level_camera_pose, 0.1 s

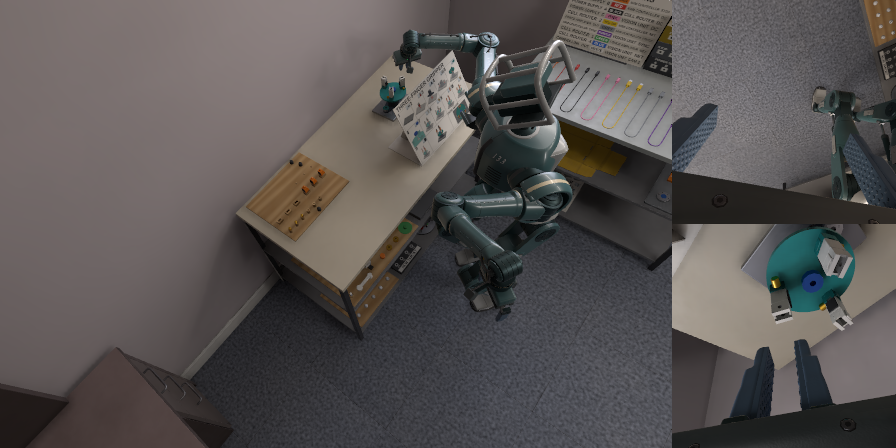R 103 1306 1551, -11 91 40, -97 -1 -26, 20. L 253 1170 418, 0 100 0, -21 0 98, 110. Base. Camera 1548, -13 85 50, 99 15 0
R526827638489591540403499474020 L563792354500600500479500598110 B500500500

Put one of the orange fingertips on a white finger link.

B507505505
